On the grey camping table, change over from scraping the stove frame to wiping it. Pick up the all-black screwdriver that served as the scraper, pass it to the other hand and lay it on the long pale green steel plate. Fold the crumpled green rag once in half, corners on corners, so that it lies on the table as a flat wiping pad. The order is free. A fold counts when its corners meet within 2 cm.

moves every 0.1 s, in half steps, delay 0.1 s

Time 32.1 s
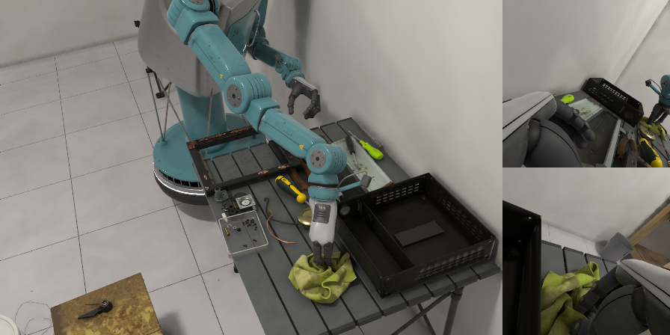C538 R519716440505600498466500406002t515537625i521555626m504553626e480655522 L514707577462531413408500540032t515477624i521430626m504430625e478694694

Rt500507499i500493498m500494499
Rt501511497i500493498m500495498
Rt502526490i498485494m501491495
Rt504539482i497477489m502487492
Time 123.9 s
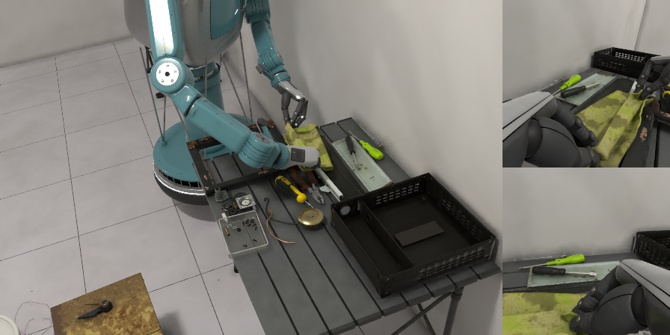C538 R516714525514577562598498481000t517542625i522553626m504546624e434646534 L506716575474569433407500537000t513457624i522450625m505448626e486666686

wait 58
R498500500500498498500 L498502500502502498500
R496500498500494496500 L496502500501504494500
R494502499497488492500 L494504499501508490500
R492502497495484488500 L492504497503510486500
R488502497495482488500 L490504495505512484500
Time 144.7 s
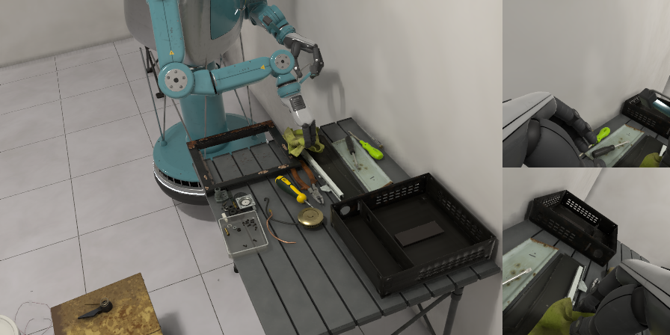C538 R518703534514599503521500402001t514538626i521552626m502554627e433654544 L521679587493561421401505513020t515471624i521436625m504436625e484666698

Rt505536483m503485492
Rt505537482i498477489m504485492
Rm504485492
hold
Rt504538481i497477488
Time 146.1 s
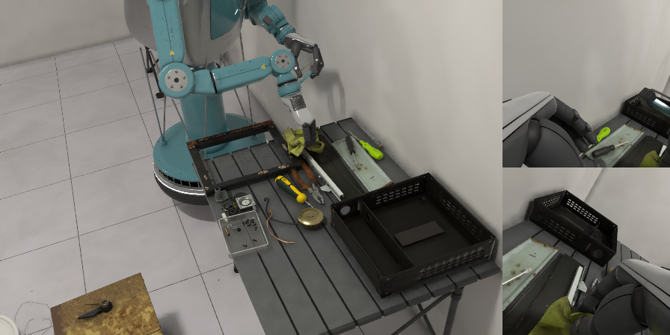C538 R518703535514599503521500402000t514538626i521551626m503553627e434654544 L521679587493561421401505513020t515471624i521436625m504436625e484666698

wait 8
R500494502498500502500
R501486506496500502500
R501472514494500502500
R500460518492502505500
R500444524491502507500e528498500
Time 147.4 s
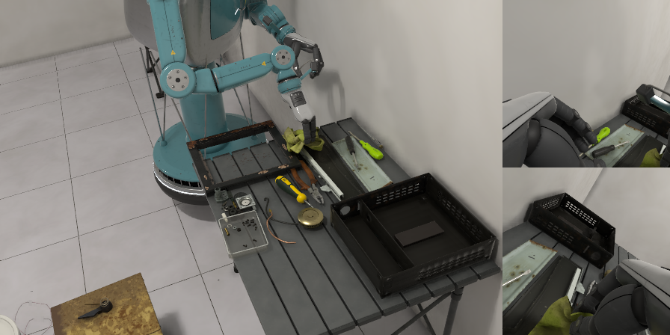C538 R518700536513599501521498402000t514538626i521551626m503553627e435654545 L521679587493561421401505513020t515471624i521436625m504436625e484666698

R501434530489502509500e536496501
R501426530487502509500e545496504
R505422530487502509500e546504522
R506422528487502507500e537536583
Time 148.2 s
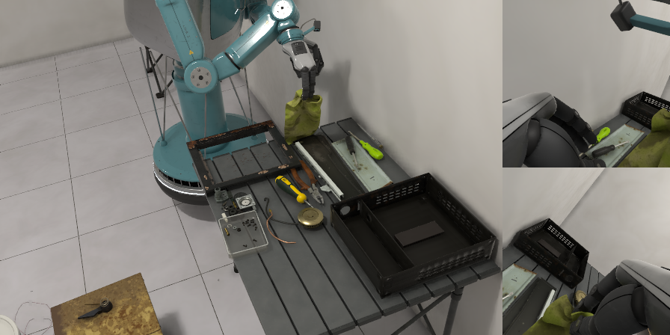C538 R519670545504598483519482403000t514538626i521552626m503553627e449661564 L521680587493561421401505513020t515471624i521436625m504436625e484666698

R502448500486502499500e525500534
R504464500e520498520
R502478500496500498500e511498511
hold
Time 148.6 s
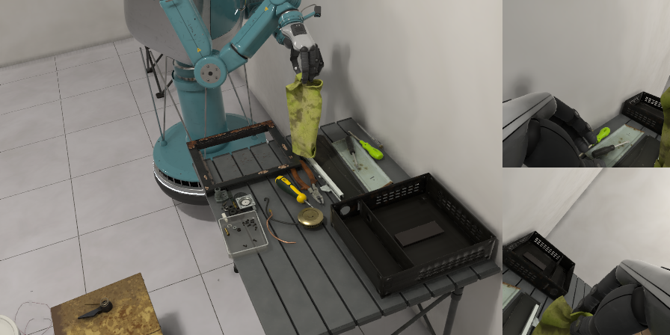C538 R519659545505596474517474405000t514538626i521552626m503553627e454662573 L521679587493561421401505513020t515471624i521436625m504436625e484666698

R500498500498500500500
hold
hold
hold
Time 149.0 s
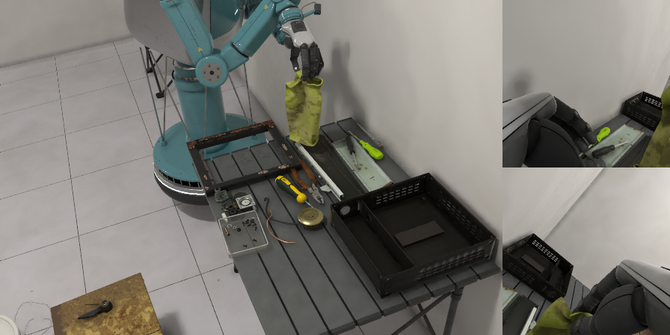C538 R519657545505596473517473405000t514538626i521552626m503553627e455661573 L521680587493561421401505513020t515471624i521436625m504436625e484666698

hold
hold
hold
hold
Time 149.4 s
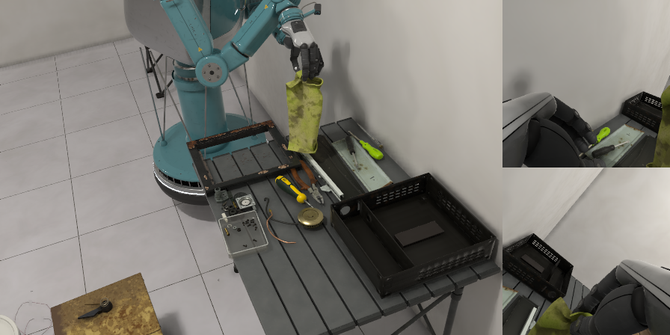C538 R519657545505596473517473405000t514538626i521552626m503553627e455661573 L521679587493561421401505513020t515471624i521436625m504436625e484666698

hold
hold
hold
hold
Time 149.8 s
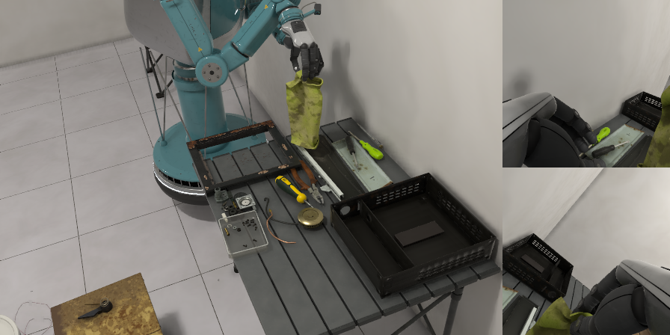C538 R519657545505596473517473405000t514538626i521552626m503553627e455661573 L521679587493561421401505513020t515471624i521436625m504436625e484666698

hold
hold
hold
hold
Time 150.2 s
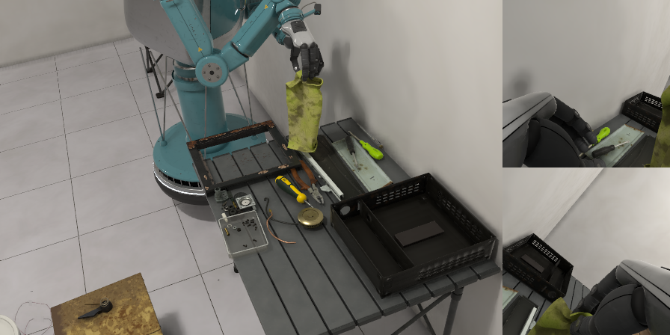C538 R519657545505596473517473405000t514538626i521552626m503553627e455661573 L521679587493561421401505513020t515471624i521436625m504436625e484666698

hold
hold
hold
hold
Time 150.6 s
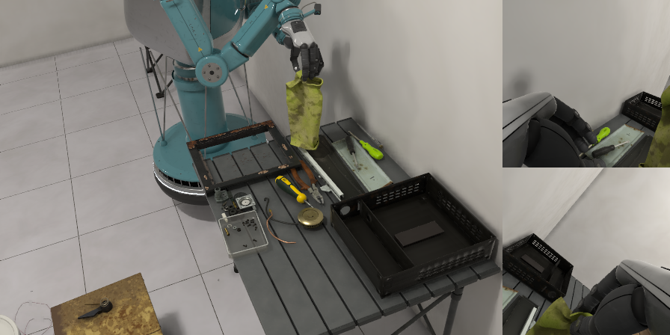C538 R519657545505596473517473405000t514538626i521552626m503553627e455661573 L521679587493561421401505513020t515471624i521436625m504436625e484666698

hold
hold
hold
hold
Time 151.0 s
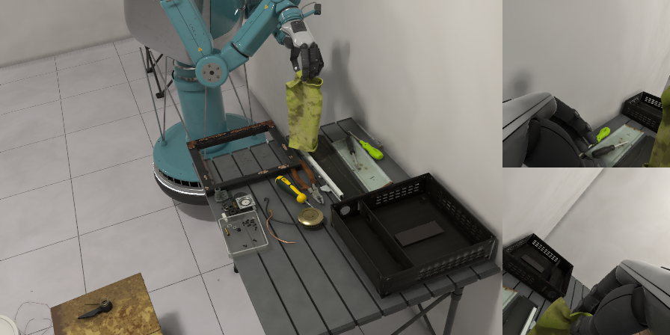C538 R519657545505596473517473405000t514538626i521552626m503553627e455661573 L521679587493561421401505513020t515471624i521436625m504436625e484666698

hold
hold
hold
hold
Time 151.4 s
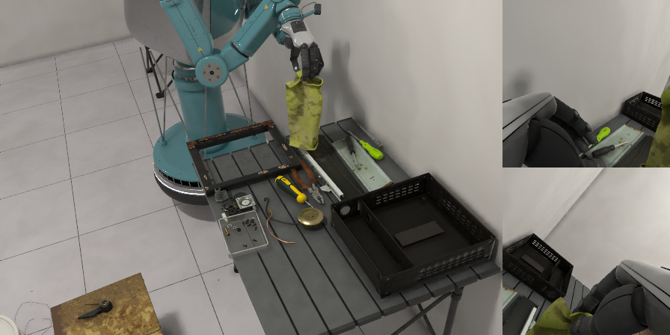C538 R519657545505596473517473405000t514538626i521552626m503553627e455661573 L521679587493561421401505513020t515471624i521436625m504436625e484666698

hold
hold
hold
hold
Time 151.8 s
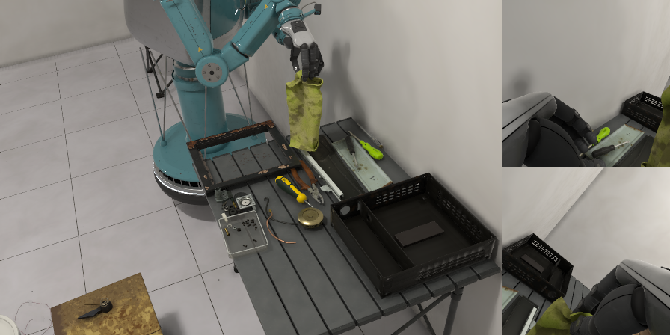C538 R519657545505596473517473405000t514538626i521552626m503553627e455661573 L521679587493561421401505513020t515471624i521436625m504436625e484666698

hold
hold
hold
hold
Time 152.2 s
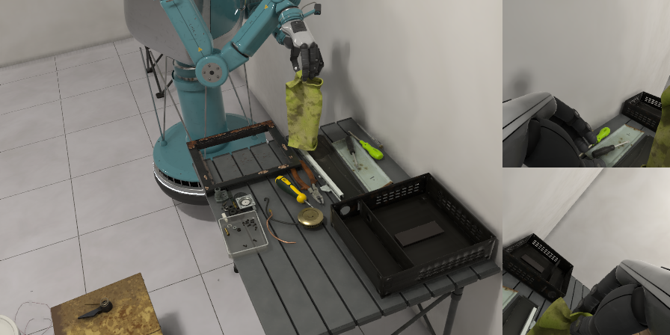C538 R519657545505596473517473405000t514538626i521552626m503553627e455661573 L521679587493561421401505513020t515471624i521436625m504436625e484666698

hold
hold
hold
hold
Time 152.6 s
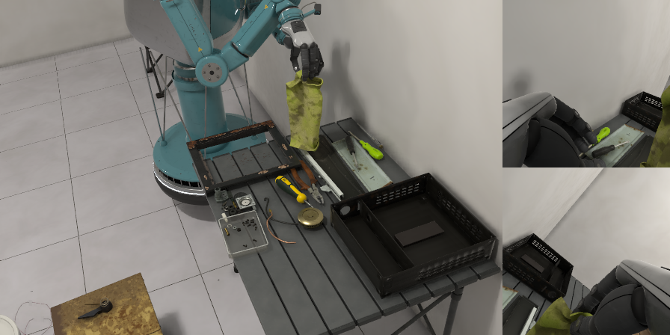C538 R519657545505596473517473405000t514538626i521552626m503553627e455661573 L521679587493561421401505513020t515471624i521436625m504436625e484666698

R500496496500502498500
R499494490500504498500
R498490482498506496500
R498486474497508492500
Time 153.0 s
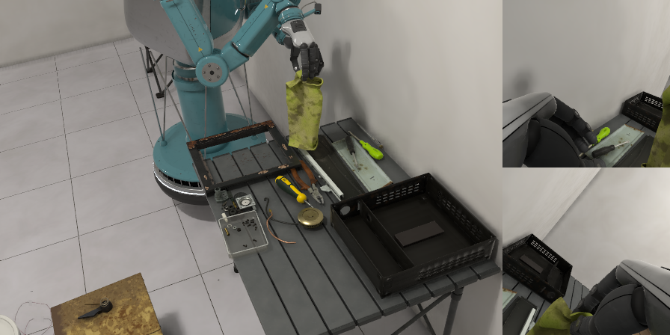C538 R519657544506596473516472405000t514538626i521552626m503553627e455661573 L521679587493561421401505513020t515471624i521436625m504436625e484666698

R497480466497512490500
R494476458497516488500 L502498498
R494474448495518486500 L509484489
R493472440493520483500 L516468479
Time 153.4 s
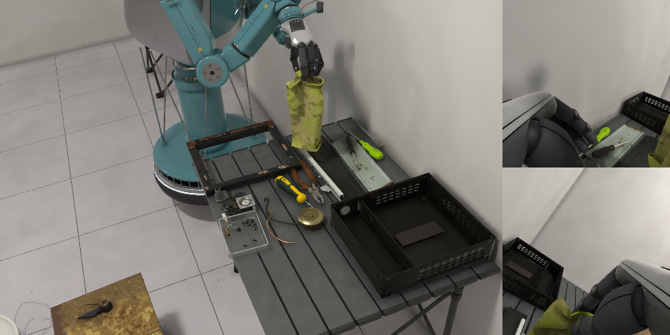C538 R519653537509595470506470405000t514538626i521552626m503553627e456660571 L521679586493561421401505513020t515471624i521436625m504436625e484666698

R492468434492524481500 L522458474
R492466430494528478500e514488473 L520460476
R494468426502528480500 L513474485
R494470426508528481500
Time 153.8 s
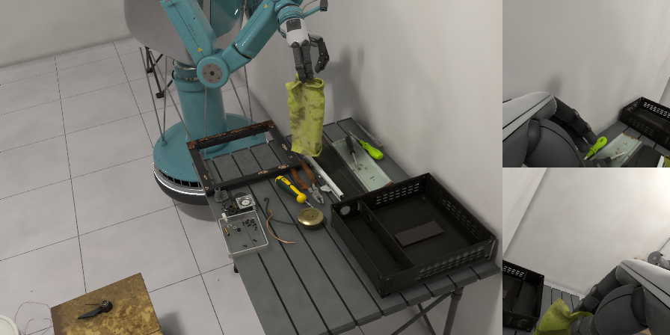C538 R517645521518592464482467407000t513538625i521551626m503553628e460658565 L525671581493561421401505513020t515471624i521436625m504436625e488666690

R494472428512528481500
R494476430514528479500
R494478430514528479500 L500500500
R494480432514530481500
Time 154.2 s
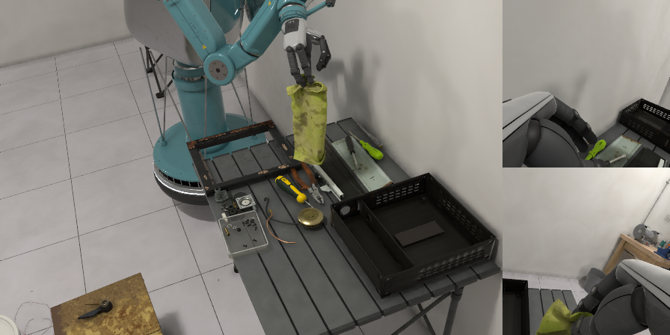C538 R516641508523592468463478410000t513538625i521551626m503553628e466654562 L525671581493561421401505513020t515471624i521436625m504436625e488666690

R494480434514530481500
R495482436512528481500e529464467
R495482436512528481500
R492480434515528483500
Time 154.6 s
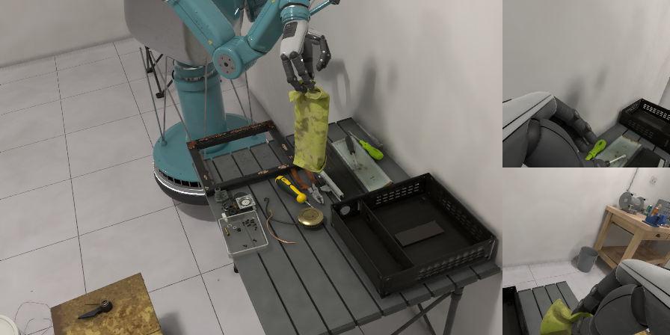C538 R516636492530591473440496420000t512538625i521550626m503553628e475644554 L525671581493561421401505513020t515471624i521436625m504436625e488666690

R495480436519526482500
R495480436521526484500
R495480436521526484500
R495480436521524484500t508541479
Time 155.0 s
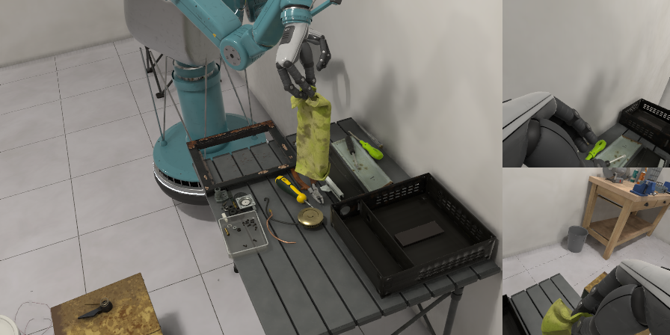C538 R515633481536591478428513432000t512538625i521550625m503553628e480636548 L525671581493561421401505513020t515471624i521436625m504436625e488666690

R495482438523524484500
R495482440521524484500
R493482444519522486500
R494484450517520489500e505424467
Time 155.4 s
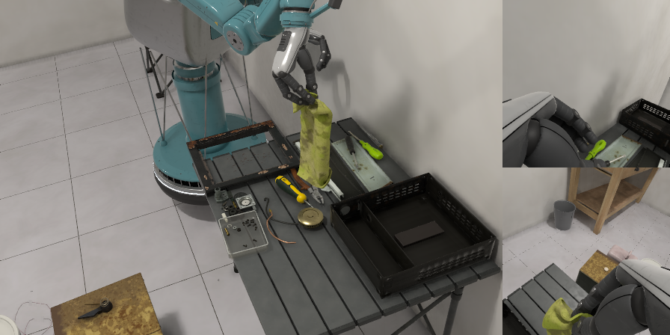C538 R514629468543589486420531449000t511538625i521549625m503553628e484620539 L525671581493561421401505513020t515471624i521436625m504436625e488666690

R496488458515518489500
R499490466511514491500 L500500500
R495492470509512493500
R498492476507510493500
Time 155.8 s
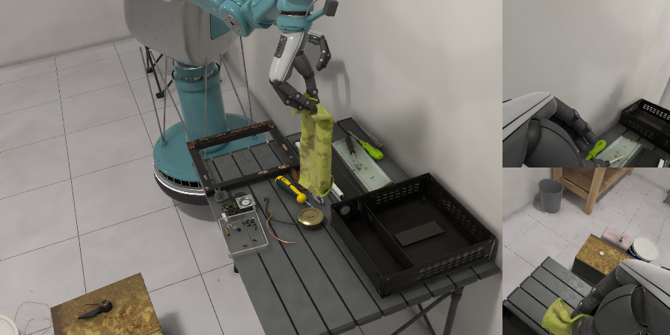C538 R513626458549587491417543465000t511538625i521549625m503554628e483603531 L525671581493561421401505513020t515471624i521436625m504436625e488666690

R499494484506506496500
R499496492504504498500
R500498496500502498500
hold
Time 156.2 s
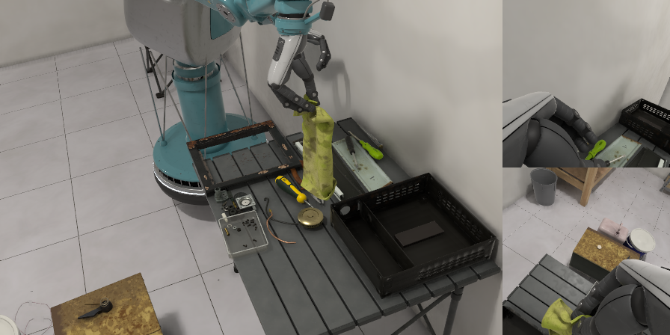C538 R513625455551586492416547471000t511538625i521549625m503553628e481598528 L525671581493561421401505513020t515471624i521436625m504436625e488666690

R500500500
hold
hold
R500502500 L500502500
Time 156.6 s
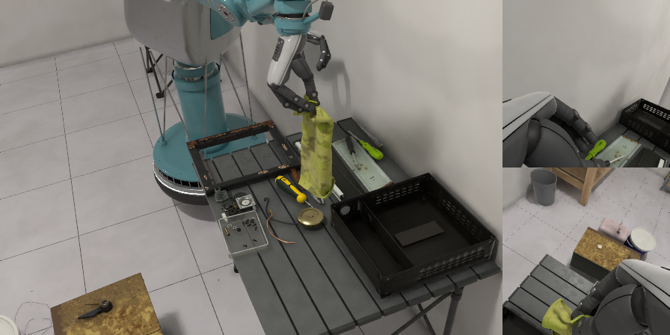C538 R513625455551586492417547471000t511538625i521549625m503553628e481599528 L525671581493561421401505513020t515471624i521436625m504436625e488666690

R502514500502500500500e504512498 L500512500e508510501
R502530498e508534495 L500528500502500502500e508526499
R502546498502500502500e514558495 L502544500e504540500
R502554498500500502500e516572495 L502552498e498546500
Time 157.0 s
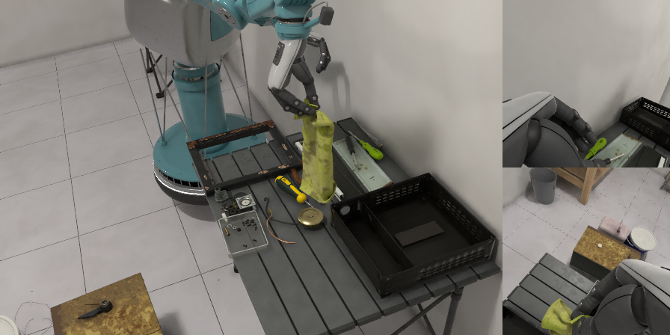C538 R513628455551586492417547471000t511538625i521549625m503553628e482602528 L525674581492562422401504513020t515471624i521436625m504436625e489668690

R502554500e516574497 L500554500e498546502
R502548500e516568497 L500548500e498544502
R500542500e516562497 L500542500e500544500
R500542500e516562495 L500542500e500544500
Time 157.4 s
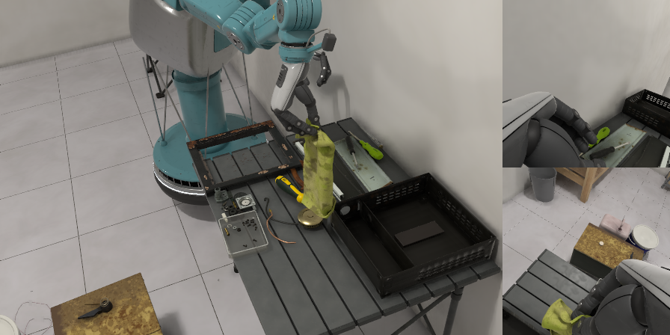C538 R514639455550586492416546471000t511538625i521549625m503553628e485617527 L525685581492562422401504513020t515471624i521436625m504436625e489678690

R500542500e516560495 L500542500e500544500
R500542500e518558496 L500542500e498542500
R498538500e520554498 L500540500e498542500
R498536502e526550502 L500538500e500542500
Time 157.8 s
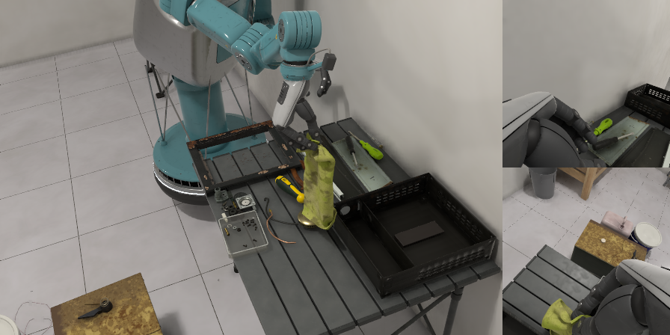C538 R514648455550586492416546471000t511538625i521549625m503553628e489630526 L526694581492562422401504513020t515471624i521436625m504436625e489687690

R498534502e530546503 L500534500e500542500
R500524502e528540500 L500524500e502542498
R498508500500500498500e518522498 L500510500498500498500e500526498
Le500508500
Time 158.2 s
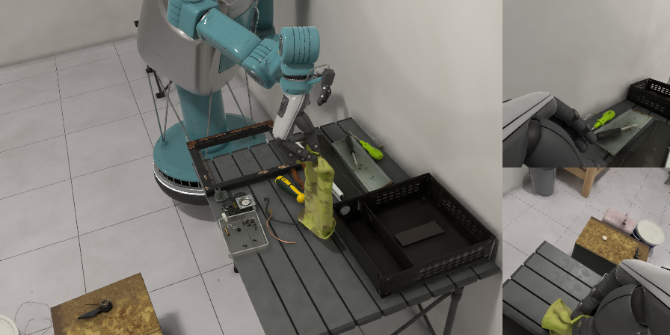C538 R513655455550586492416546471000t511538625i521549625m503553628e495641526 L525701581492562422401504513020t515471624i521436625m504436625e489697690

L498498500
hold
hold
hold
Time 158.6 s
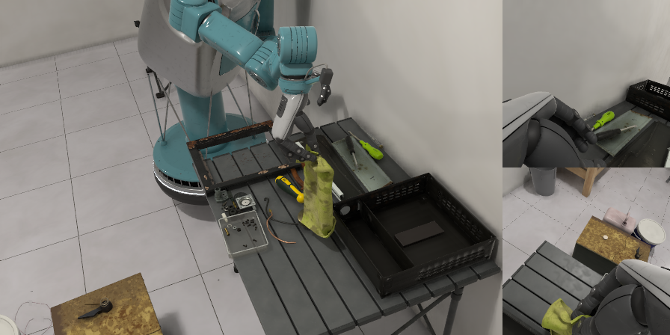C538 R513655455551585492417547471000t511538625i521549625m503553628e495640527 L525700581493561421401505513020t515471624i521436625m504436625e489696690

hold
hold
hold
hold
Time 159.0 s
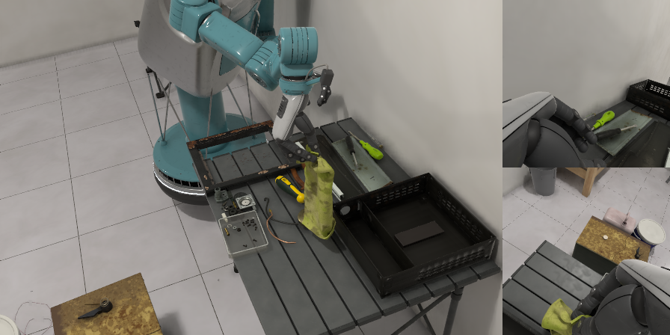C538 R513655455551586492417547471000t511538625i521549625m503553628e495640527 L525701581493561421401505513020t515471624i521436625m504436625e489696690

hold
hold
hold
hold
hold
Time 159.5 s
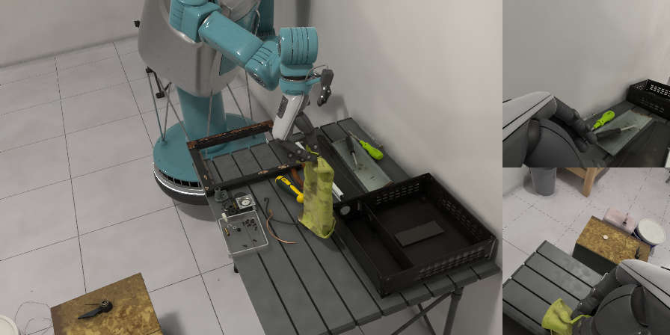C538 R513655455551586492417547471000t511538625i521549625m503553628e495640527 L525701581493561421401505513020t515471624i521436625m504436625e489696690

hold
R502502496
R505504492e506490501
R511508487e510482503
R519512482e510476503
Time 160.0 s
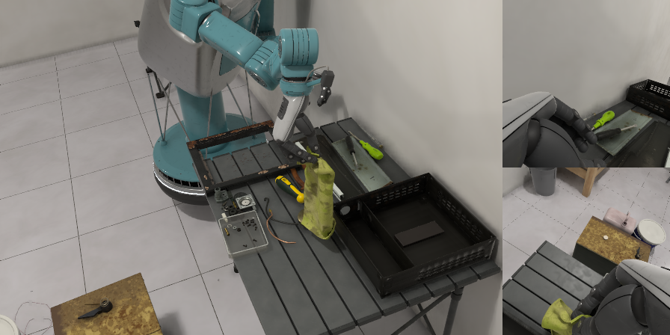C538 R514655454551586492417547471000t511538625i521549625m503553628e495639527 L525701581493561421401505513020t515471624i521436625m504436625e489697690

R526518478e506474499
R534524477498500502500e501476494
R536526477496500502500e495478490
R534526477496500502500
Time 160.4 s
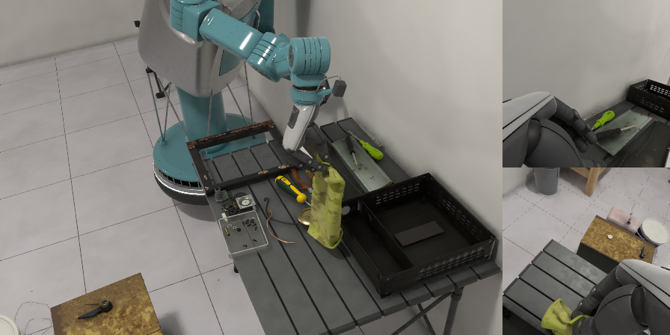C538 R519659450551586492417547471000t511538625i521549625m503553628e497634526 L525701581493561421401505513020t515471624i521436625m504436625e489697690

R531522483496500502500
R527520490
R519514492498500502500
R510510495
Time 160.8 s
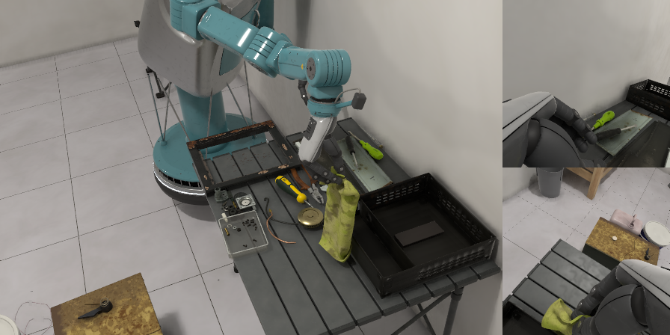C538 R526664446549587491416544470000t511538625i521549625m503553628e495630524 L525701581493561421401505513020t515471624i521436625m504436625e489696690

R498510494498500500500
R483512493
R465520489
R452526484
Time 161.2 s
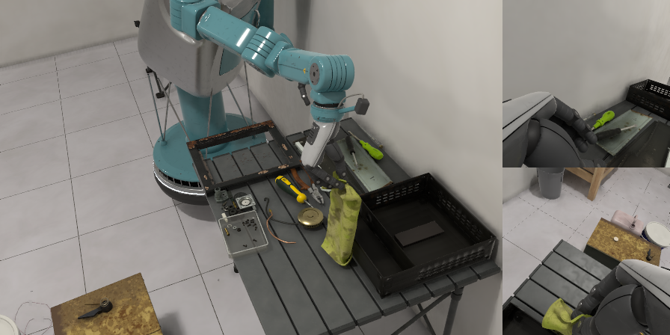C538 R525666445548587490415543469000t511538625i521549625m503553628e494630523 L525701581493561421401505513020t515471624i521436625m504436625e489696690

R446530480
R446532480
R448536482500498502500
R452540484500496502500
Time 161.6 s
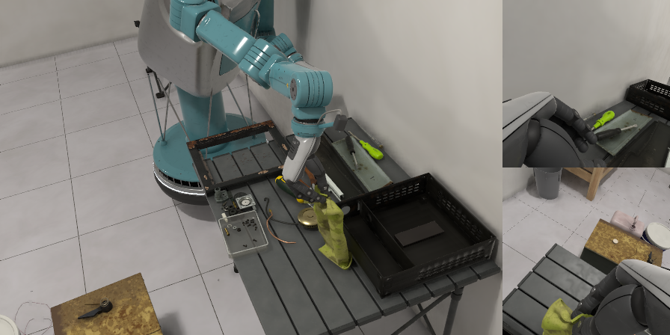C538 R515672441548587490415544469000t511538625i521549625m503553628e491637522 L525701581493561421401505513020t515471624i521436625m504436625e489696690

R456546484500496504500
R458548483498496504500
R461550485498496504500
R461550485498496504500
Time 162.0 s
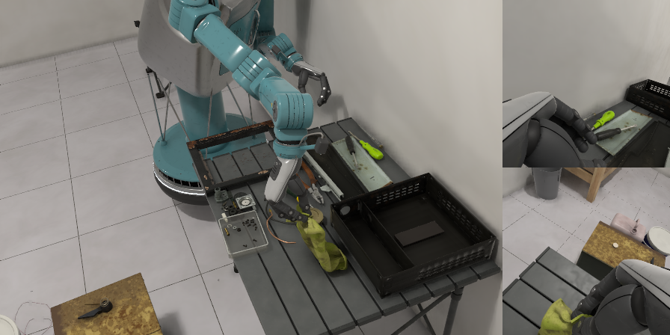C538 R505682438547588491415542467000t511539625i521549625m503553628e487643521 L525701581493561421401505513020t515471624i521436625m504436625e489696690

R461550485499494506500
R461550487499494506500
R463548487498494504500
R467548487498494502500
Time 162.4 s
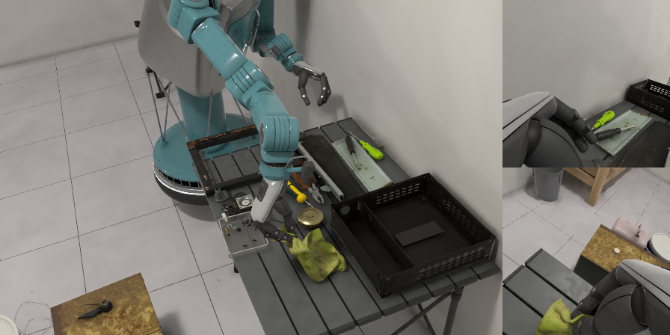C538 R497692435544590492415538463000t511539625i521549625m503553628e482649520 L525701581493561421401505513020t515471624i521436625m504436625e489696690

R469546489498494502500
R471544490496492500500
R473544492496490500500
R473546490496492500500
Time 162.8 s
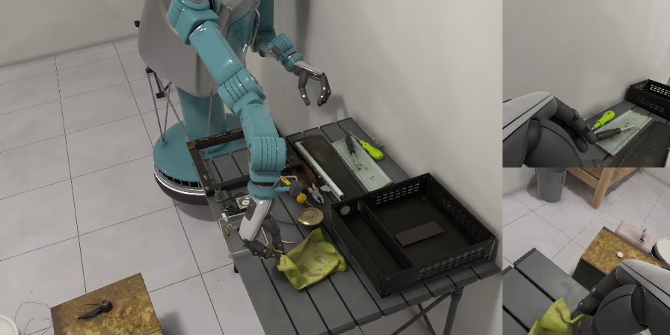C538 R490702432543590493417536458000t511539625i521549625m503553628e477653519 L525701581493561421401505513020t515471624i521436625m504436625e489696690

R473546490496492500500
R473544490496492500500
R475544492498492500500
R477542492498492500500
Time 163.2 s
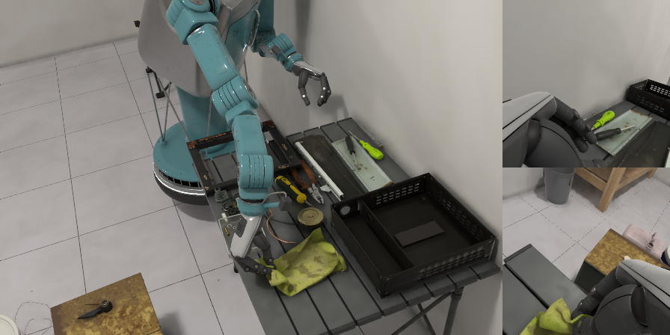C538 R485711430543590493420535452000t511539625i521549625m503553628e472657519 L525701581493561421401505513020t515471624i521436625m504436625e489696690

R481534494498492500500
R488522495
R492510497498498500500
R498504500
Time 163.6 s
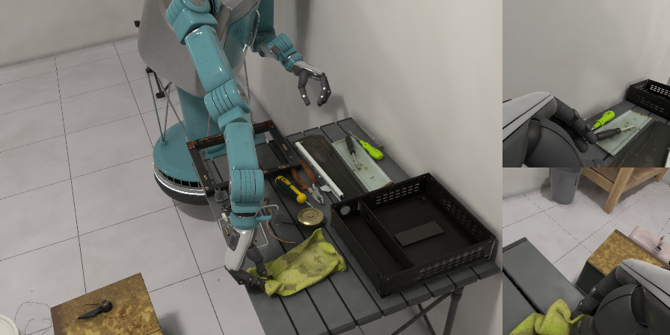C538 R481718429543590495422534448000t511539625i521549625m503553628e468658517 L525701581493561421401505513020t515471624i521436625m504436625e489696690

hold
hold
hold
R496498500502502498500
R492494499503504494500
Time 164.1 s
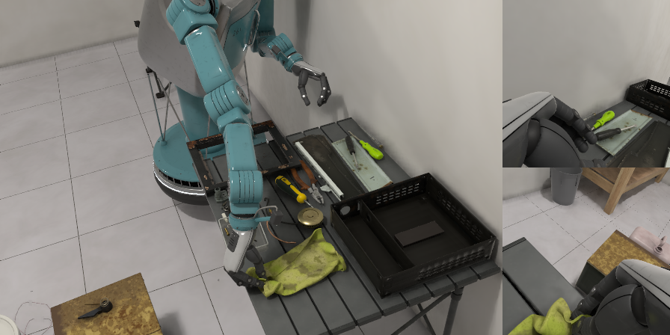C538 R480719429543590494422534447000t511539625i521549625m503553628e467658518 L525701581493561421401505513020t515471624i521436625m504436625e489696690

R486488497505508488500
R482486500507512483500
R482492500508514481500
R482500500506516479500
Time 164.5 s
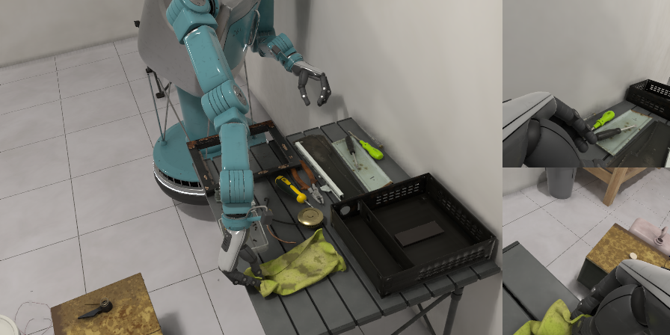C538 R478717429550586494422542453000t511539625i521549625m503553628e466658517 L525701581493561421401505513020t515471624i521436625m504436625e489696690

R482510500504516480500
R484520501504516482500
R488518501503512486500
R492512501501508490500
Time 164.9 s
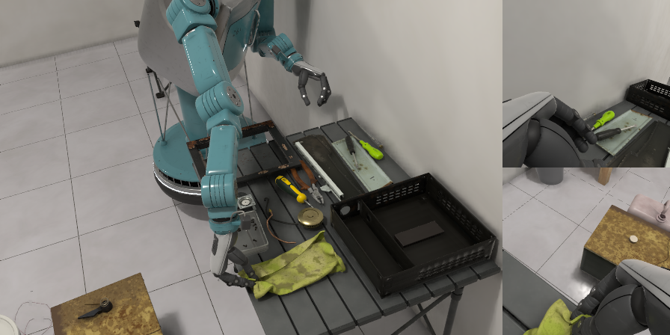C538 R475718429561579491425555463000t511539625i521549625m503553628e462658515 L525701581493561421401505513020t515471624i521436625m504436625e489696690

R496506500
hold
hold
R500502500500500500500t508537482i498481490m502486492
R500500500t506518492i500496496m501497495
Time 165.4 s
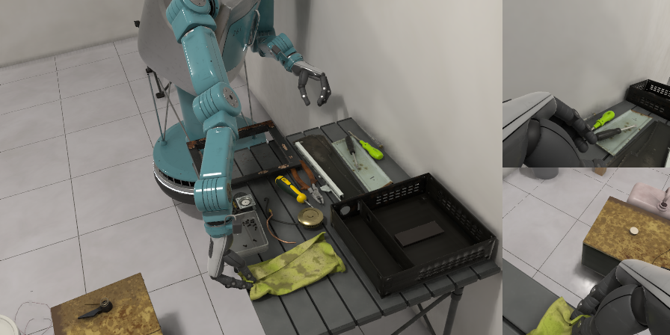C538 R474719429564576489426558467000t511538625i521549625m503553627e461658515 L525701581493561421401505513020t515471624i521436625m504436625e489696690

R498498500t504496498i500513500m500509499
R496498498t504488499i500517501m500512499
R496498498t504485500i499517501m500512500
R494498499t501489500i500510500m501512499
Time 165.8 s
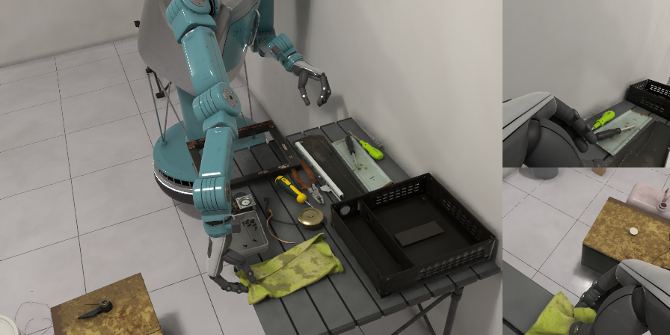C538 R473719428564576489426558467015t515532624i521563625m503561625e461658515 L525701581493561421401505513020t515471624i521436625m504436625e489696690

R490496499t500497500i500503500m502510500
R482494498i500499500m501505500
R472488496m500498500
R464482497500498500500m500496501
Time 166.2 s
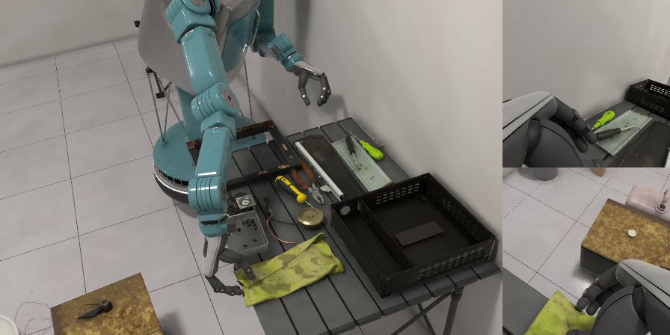C538 R470718428565576489426558467028t515526624i521567625m504571625e460658515 L525701581493561421401505513020t515471624i521436625m504436625e489696690

R468476499500490504500
R480474502501482508500
R493472507499474512500
R501472508499468514500
